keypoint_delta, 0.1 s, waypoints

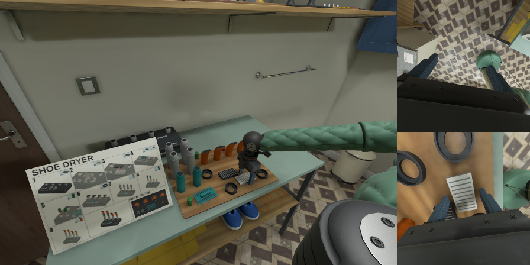R 231 633 588, 0 100 0, 38 0 -92, 68. L -837 122 -106, 0 100 0, 81 0 58, 110. Base. Head -35 33. Camera 663, 0 54 84, 100 0 0

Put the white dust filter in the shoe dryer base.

R500507499499500501499500501 L500500499500499500500499500 B500500500 E504500
